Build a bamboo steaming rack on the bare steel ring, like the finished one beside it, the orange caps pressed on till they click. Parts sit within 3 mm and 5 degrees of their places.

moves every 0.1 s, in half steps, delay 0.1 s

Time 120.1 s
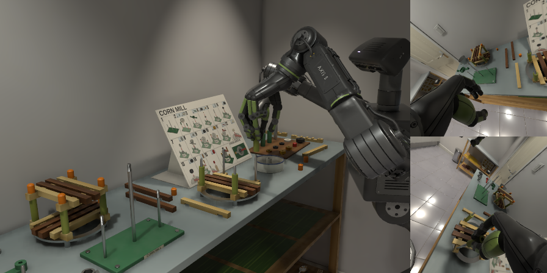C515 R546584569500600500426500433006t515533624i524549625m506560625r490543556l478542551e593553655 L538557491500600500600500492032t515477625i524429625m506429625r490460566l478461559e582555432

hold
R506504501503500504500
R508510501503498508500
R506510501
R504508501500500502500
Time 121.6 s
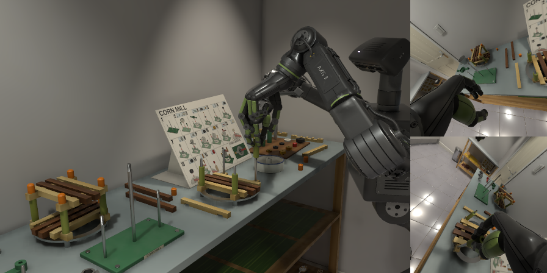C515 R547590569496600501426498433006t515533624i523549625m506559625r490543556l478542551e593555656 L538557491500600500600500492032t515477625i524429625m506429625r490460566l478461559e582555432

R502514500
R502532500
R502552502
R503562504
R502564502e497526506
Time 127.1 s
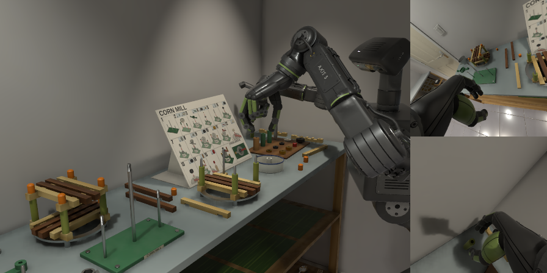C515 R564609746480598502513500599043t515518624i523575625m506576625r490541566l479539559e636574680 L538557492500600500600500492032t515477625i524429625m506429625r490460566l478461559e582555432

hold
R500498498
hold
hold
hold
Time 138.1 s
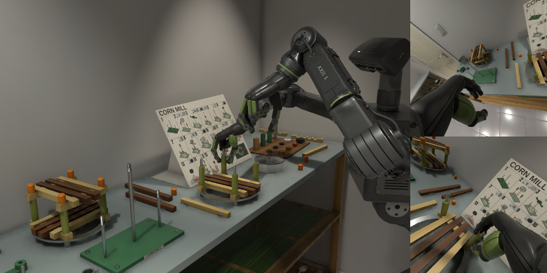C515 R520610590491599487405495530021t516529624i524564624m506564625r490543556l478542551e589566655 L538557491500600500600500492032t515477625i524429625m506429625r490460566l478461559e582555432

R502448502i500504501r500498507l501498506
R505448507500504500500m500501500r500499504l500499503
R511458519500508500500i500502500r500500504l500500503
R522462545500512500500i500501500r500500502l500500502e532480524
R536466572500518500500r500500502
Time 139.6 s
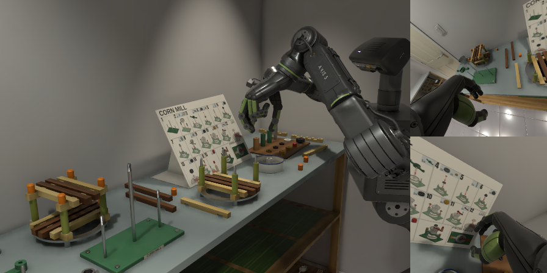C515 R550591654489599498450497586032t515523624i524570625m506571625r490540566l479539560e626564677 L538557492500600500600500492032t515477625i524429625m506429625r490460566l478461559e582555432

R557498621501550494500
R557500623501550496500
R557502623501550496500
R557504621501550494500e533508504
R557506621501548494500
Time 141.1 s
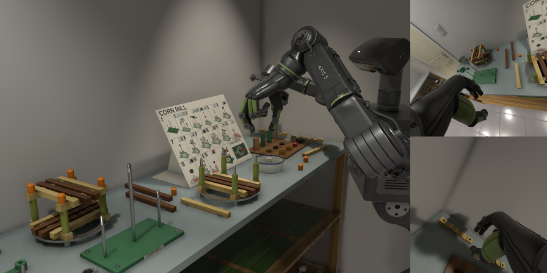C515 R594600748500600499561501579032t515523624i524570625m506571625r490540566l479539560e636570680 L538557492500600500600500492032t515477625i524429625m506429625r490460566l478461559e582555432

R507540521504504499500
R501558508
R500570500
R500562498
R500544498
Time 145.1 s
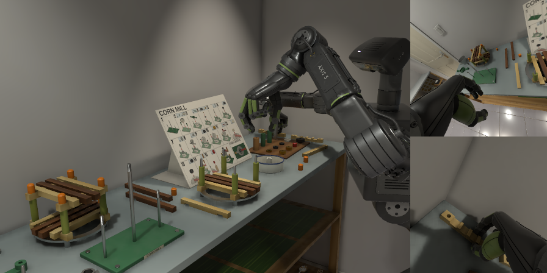C515 R595630754500600500564500577018t515529624i524563625m506561625r490540566l478540560e634579680 L538557492500600500600500492032t515477625i524429625m506429625r490460566l478461559e582555432

Rt500499500i500496500m500499500
Rt500501500i500501500m500499499
Rt500506499i500500499m500498499r500500499l500500499
Rt501511497i499498499m500496498r500500497l500500497
Ri499496499m500495498l501500497
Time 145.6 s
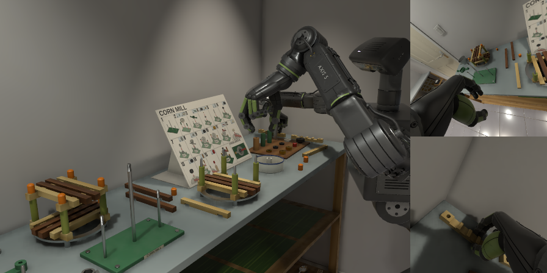C515 R595630754500600500564500577015t515530624i524561625m507560625r490540565l478540559e634579680 L538557492500600500600500492032t515477625i524429625m506429625r490460566l478461559e582555432

Ri499495499m499494498r500500497
Rr500500497l501501498
Rl500500498
Rr500500497l500500498
Rr500500497l500500498
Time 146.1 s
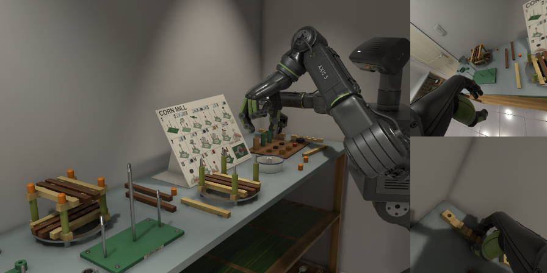C515 R595630754500600500564500577014t515531624i523561625m506559625r490540561l479540555e634579680 L538557492500600500600500492032t515477625i524429625m506429625r490460566l478461559e582555432

R500486498
R500468498r500501498l500501498
R499444496500496500500
R497422492500490500500
R491408477500482500500t500509498r499501499l500501498
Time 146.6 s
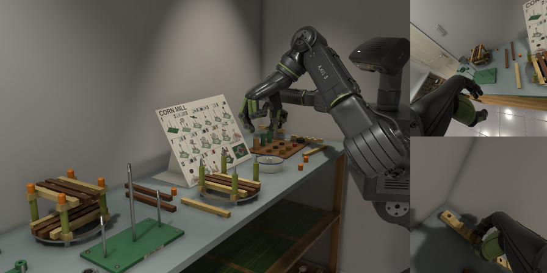C515 R595622754500600500562500578014t515531624i523561625m506559625r491541558l479541552e634577680 L538557492500600500600500492032t515477625i524429625m506429625r490460566l478461559e582555432

R482402456500474500500e536480501
R471406433500466500500e542482500
R462414412498460500500r500501499e536494501
R454426399498454500500e528500500
R451438392498452500500
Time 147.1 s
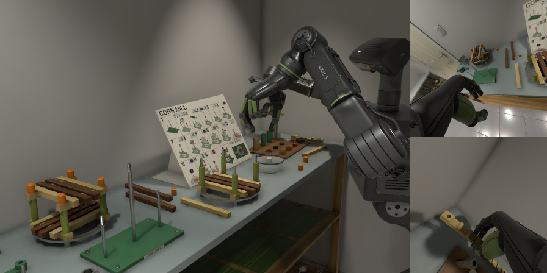C515 R588598738500600500537500593014t515531624i523560625m506559625r490542556l478542551e643573680 L538557492500600500600500492032t515477625i524429625m506429625r490460566l478461559e582555432

R448448386498450500500
R446454382498448500500
R445460378498444500500
R445464378498442500500
R443470379498442500500
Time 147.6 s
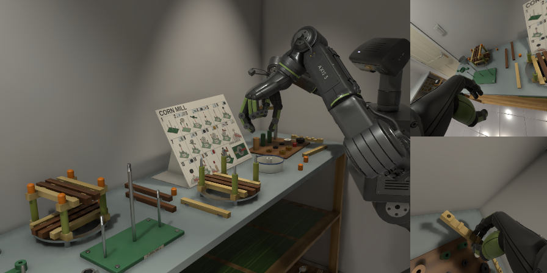C515 R574585707500600501489499599014t515531624i523560625m506559625r490542556l478542550e646573680 L538557492500600500600500492032t515477625i524429625m506429625r490460566l478461559e582555432

R443474377498440498500
R443478375496438499500e473474496
R443482375496436501500
R443484375498436500500
R443486375498436500500
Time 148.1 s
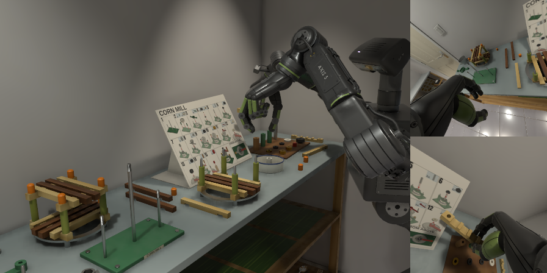C515 R560579675500600501438499578014t515531624i523560625m506559625r490542556l478542550e640568680 L538557492500600500600500492032t515477625i524429625m506429625r490460566l478461559e582555432

R441488375496436501500
R441492375496436501500e450474487
R443494375498438500500e445474483
R443494375498438500500e438476478
R443498375496438501500e432480473
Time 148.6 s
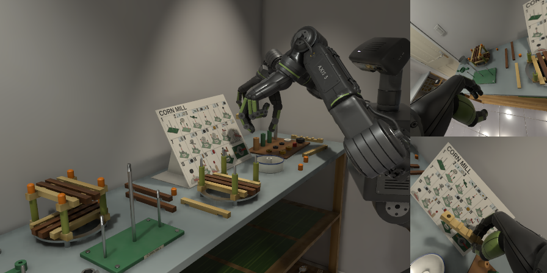C515 R545577642500600502405500532014t515531624i523560625m506559625r490542556l478542550e627561676 L538557492500600500600500492032t515477625i524429625m506429625r490460566l478461559e582555432

R443500375496438501500e429484469
R443504375496440501500e424488464
R443508375498442500500e419490456
R443508375498444500500e416494449
R445510374496446501500e415500441
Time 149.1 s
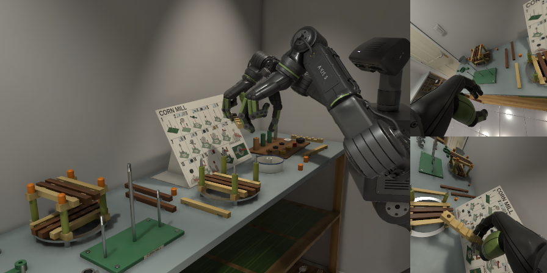C515 R530577610500600502403501477014t515531624i523560625m506559625r490542556l478542550e607556667 L538557492500600500600500492032t515477625i524429625m506429625r490460566l478461559e582555432

R445516376496448501500e414508433
R445518378498450500500e417510424
R445524378498454500500e420512416
R447530380498458500500e425518411
R453536391498462500500e436522412
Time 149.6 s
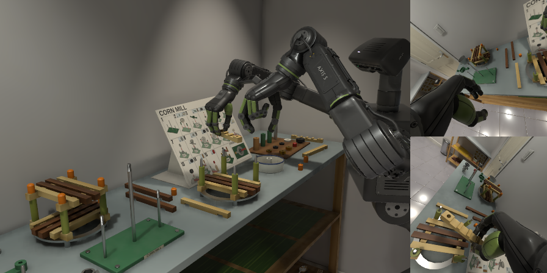C515 R516583577501600501423501437014t515531624i523560625m506559625r490542556l478542550e585557648 L538557491500600500600500492032t515477625i524429625m506429625r490460566l478461559e582555432

R462542410498468500500
R473542435496478501500
R485534464496486503500t499509498m500496498r500501500
R494524485498494502500
hold
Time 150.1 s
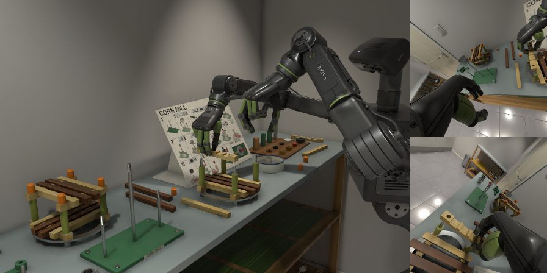C515 R507593558500600500439500421014t514531624i523560625m506559625r490542556l478542550e573563631 L538557491500600500600500492032t515477625i524429625m506429625r490460566l478461559e582555432

R502502502500500500500
R502498502
hold
hold
hold
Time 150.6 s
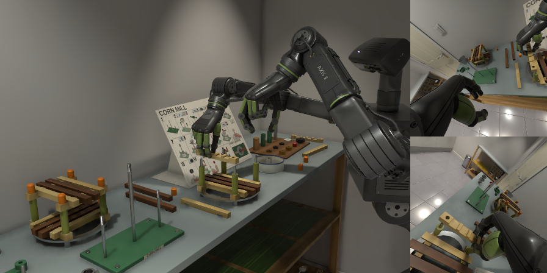C515 R507594558500600500439500421014t514531624i523560625m506559625r490543556l478542550e573564630 L538557491500600500600500492032t515477625i524429625m506429625r490460566l478461559e582555432

hold
R503498504
R505498505
R505500505
Rt501509497i500497499m500495498
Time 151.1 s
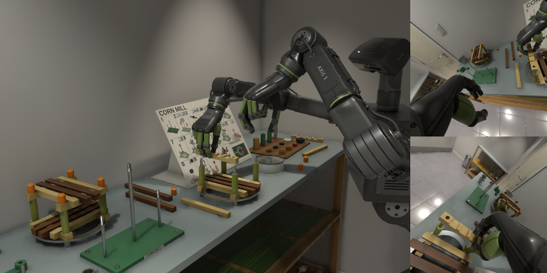C515 R508594558500600500439500421014t514531624i523560625m506559625r490543556l478542550e573564630 L538557491500600500600500492032t515477625i524429625m506429625r490460566l478461559e582555432

R502498502
hold
hold
R502500500496494499500
R502504498493490495500
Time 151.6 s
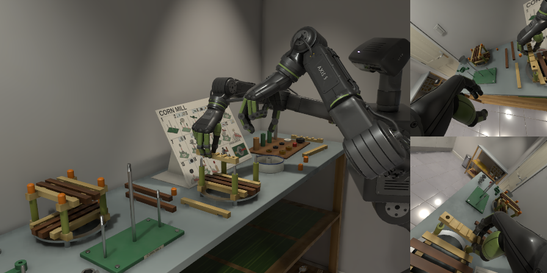C515 R508594558500600500439500420014t514531624i524560625m506559625r490543556l478542550e573564631 L538557491500600500600500492032t515477625i524429625m506429625r490460566l478461559e582555432

R504506497493490495500
R504506497495492497500
R502506500
R502506500498498500500
R500506500
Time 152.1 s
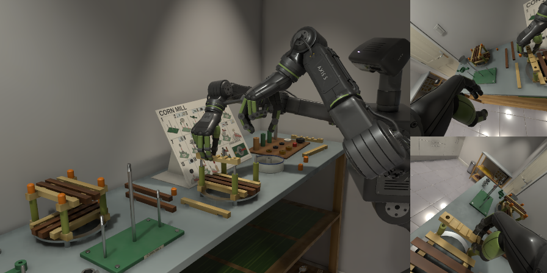C515 R508596557504600496445499416014t514531624i524560625m506559625r490543556l478542550e572568630 L538557491500600500600500492032t515477625i524429625m506429625r490460566l478461559e582555432

R498508500t502509498i499496499
R498510500
R502512502
R504510501
hold
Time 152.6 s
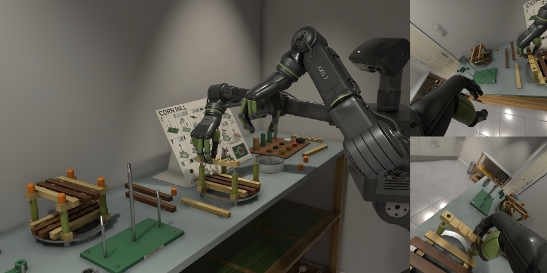C515 R507599557503600495445498416014t515530624i523560625m506559625r490543556l478542550e572569630 L538557491500600500600500492032t515477625i524429625m506429625r490460566l478461559e582555432

hold
hold
hold
R502508502
R502516502
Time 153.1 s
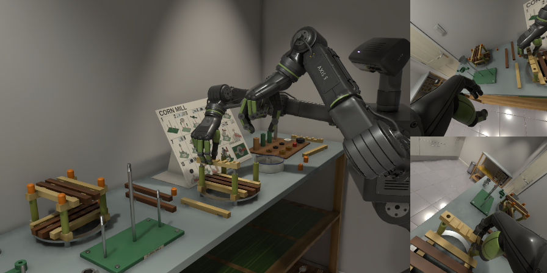C515 R507599557503600495445498416014t515530624i523560625m506559625r490543556l478542550e572570630 L538557491500600500600500492032t515477625i524429625m506429625r490460566l478461559e582555432

R502520502
R502514500
R502508500
hold
hold
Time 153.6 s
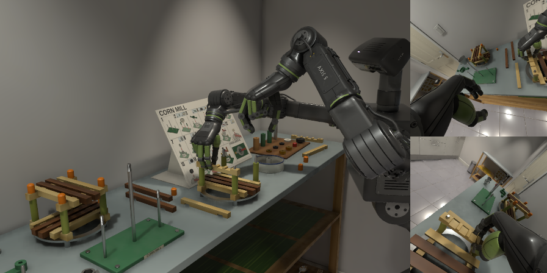C515 R507604557503600495445498416014t515530624i523560625m506558625r490543556l478542550e572572631 L538557491500600500600500492032t515477625i524429625m506429625r490460566l478461559e582555432

R500500502t500508498i500498499m500497499
Rt500503500i500499500m500499500
R502500502t500499500i500501500m500501500
Rt500497500i500503500m500503500
R502496502t500495500i500505500m500505500
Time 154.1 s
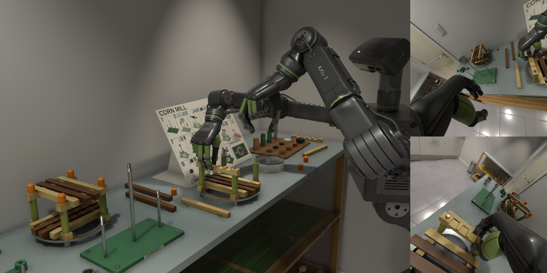C515 R507604557503600495445498416017t515529625i523561625m506559625r490543556l478542550e572572631 L538557491500600500600500492032t515477625i524429625m506429625r490460566l478461559e582555432

R502484502t500492500i500509500m500511500r500499502l500498504
R503462506500504500500t500496500m500509500r500498506l500499503e502474498
R504446514500512500500r500499504l501498506e509462507
R509440535500522500500t500501500r500499503l501499503
R516444558500530500500r500500502l500500502
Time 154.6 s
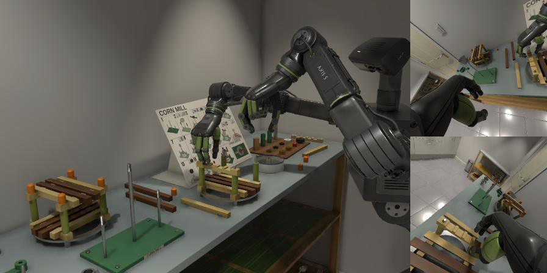C515 R508596559503600495440498420033t515523624i523570625m506570625r490541561l479540555e572568631 L538557491500600500600500492032t515477625i524429625m506429625r490460566l478461559e582555432

R523456592500544500500l500500502
R528474617500556500500r500500502
R531492627500562500500r500500502e571482591
R533508625500562500500r500500502l500500502e572488581
R529518609500552500500r500500502e563502566
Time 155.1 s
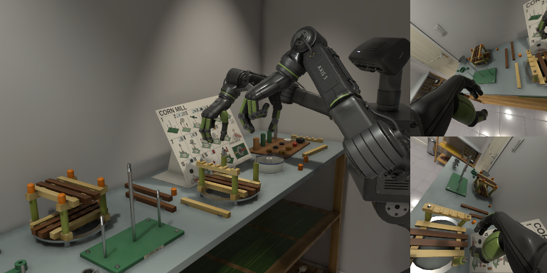C515 R514589586500600494411498455032t515523624i523570625m506570625r490541564l478539558e586561651 L538557492500600500600500492032t515477625i524429625m506429625r490460566l478461559e582555432

R522524590500540498500e549510548
R515524565500526498500r500499501e535510532
R510518541502514500500
R507508519502506500500
hold
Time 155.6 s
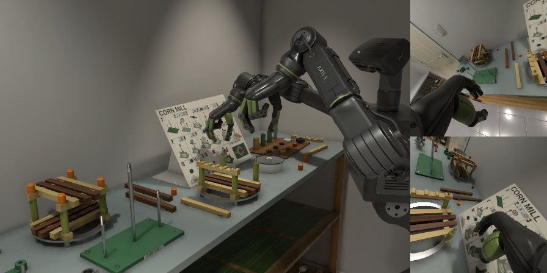C515 R518595605499600494402498481032t515523624i523570625m506570625r490540566l478539559e598563663 L538557492500600500600500492032t515477625i524429625m506429625r490460566l478461559e582555432

hold
hold
R502498500
hold
R502498498
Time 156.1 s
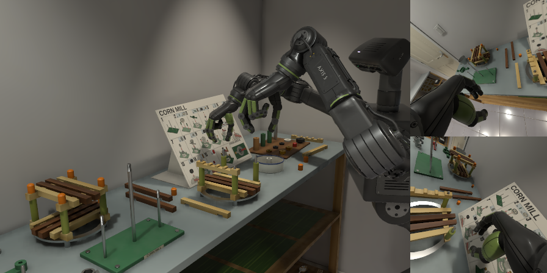C515 R518595605499600494402498482032t515523624i523570625m506570625r490540566l478539559e598563663 L538557491500600500600500492032t515477625i524429625m506429625r490460566l478461559e582555432

hold
hold
hold
B500501496
B500504486
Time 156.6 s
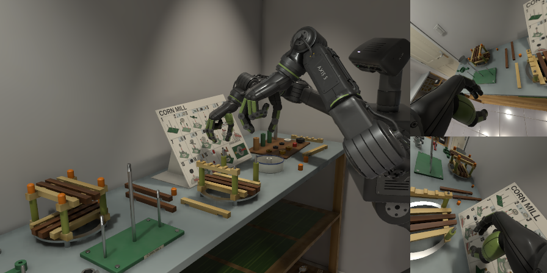C515 R518595605499600494402498482032t515523624i523570625m506570625r490540566l478539559e598563663 L538557492500600500600500492032t515477625i524429625m506429625r490460566l478461559e582555432

B500508471
B500511456
B501514444
B501517436
B501518430
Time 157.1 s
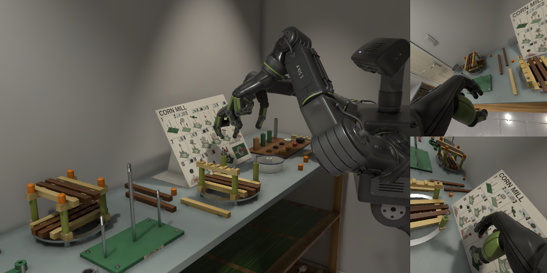C515 R527595618499600495400498496032t515523624i523570625m506570625r490540566l478539559e612563664 L530557503500600500597500477032t515477625i524429625m506429625r490460566l478461559e568555436

B501518428
B501518429
B501517433
B501515442
B501512453
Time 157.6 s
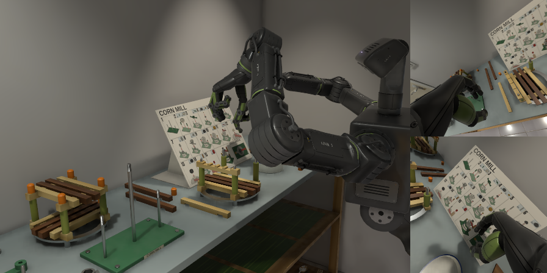C515 R546595636497600495402498522032t515523624i523570625m506570625r490540566l478539559e641563659 L520557524500600500588500453032t515477625i524429625m506429625r490460566l478461559e539555451

B500509467
B500505482
hold
hold
hold
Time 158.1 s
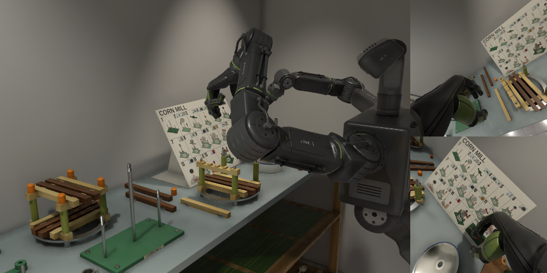C515 R553595641497600495405498530032t515523624i523570625m506570625r490540566l478539559e652563655 L518557532500600500584500446032t515477625i524429625m506429625r490460566l478461559e529555459

hold
hold
R516502514500506500500
R533508534500516500500
R555514561500528500500
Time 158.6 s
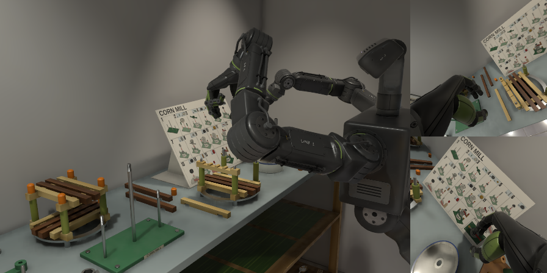C515 R555595643497600495406499533032t515523624i523570625m506570625r490540566l478539559e653563655 L518558532500600500584500446032t515477625i524429625m506429625r490460566l478461559e529555459

R569516579502538500500
R581518592502550498500e567508503
R586518595502560498500e564504499
R586516599502566498500
R586516599502568498500
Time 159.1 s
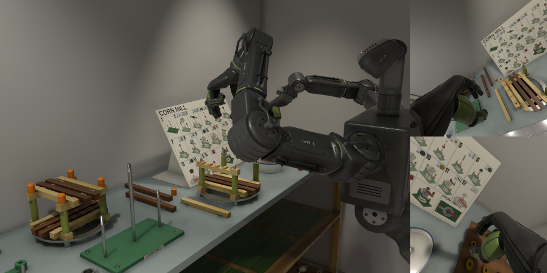C515 R575600666496600498428499570032t515523624i523570625m506570625r490540566l478539559e669566656 L518557532500600500584500446032t515477625i524429625m506429625r490460566l478461559e529555459

R586516599502570498500
R584516598501572496500
R584516596501572496500e514502498
R584518596501572496500e508500499
R584520598502570498500e502502500
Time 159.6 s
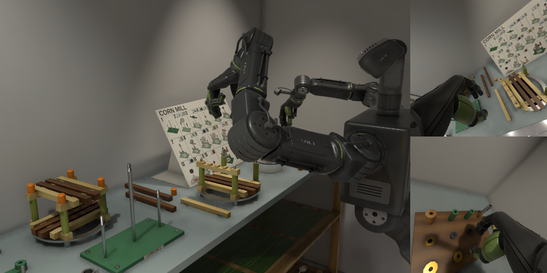C515 R597605693497600500486500599032t515523624i523570625m506570625r490540566l478539559e677569656 L518557532500600500584500446032t515477625i524429625m506429625r490460566l478461559e529555459

R584524598499568496500
R582528598499564496500
R579532594500558498500
R570536581502548498500
R557536565502536498500
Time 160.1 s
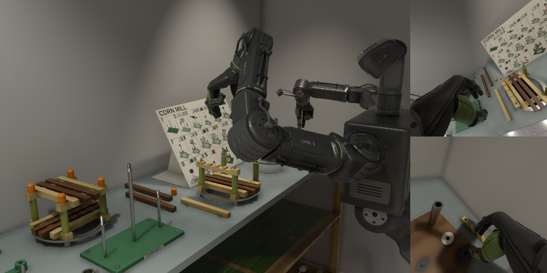C515 R619613719499600500543501590032t515523624i523570625m506570625r490540566l478539559e675571657 L518557532500600500584500446032t515477625i524429625m506429625r490460566l478461559e529555459

R538530545502524498500
R524524527502514500500
R510512511500506500500
R504502501500502500500
hold
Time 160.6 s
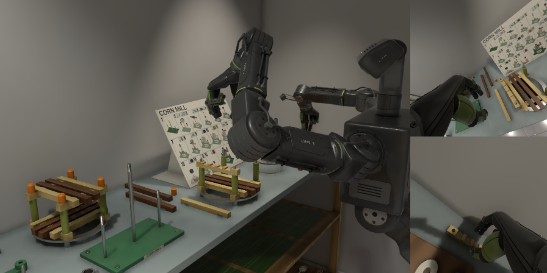C515 R626620728500600499558500582032t515523624i523570625m506570625r490540566l478539559e671574657 L518557532500600500584500446032t515477625i524429625m506429625r490460566l478461559e529555459

hold
hold
hold
hold
R500496498
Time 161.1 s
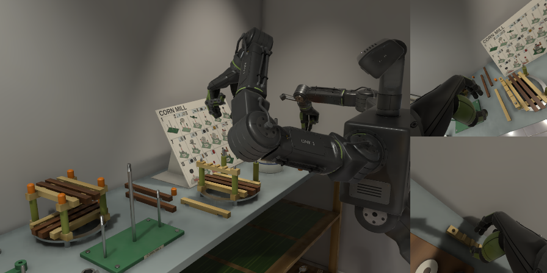C515 R626620728500600500558500582032t515523624i523570625m506570625r490540566l478539559e671574657 L518557532500600500584500446032t515477625i524429625m506429625r490460566l478461559e529555459

hold
hold
R498514500t500506500i500496500m500495500e496500501
R496534503e494508501
R498544502m500495500e496514501
